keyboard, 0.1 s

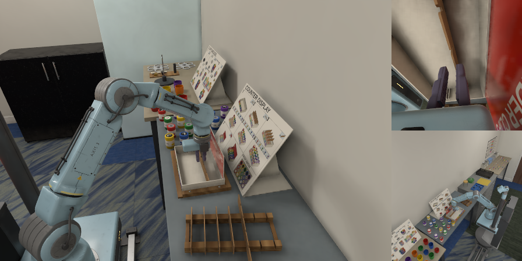R 4 634 825, 1 100 -1, 98 -1 18, 15. Base. Camera 694, -2 52 85, 100 4 0

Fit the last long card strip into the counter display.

> d3 r9 s18
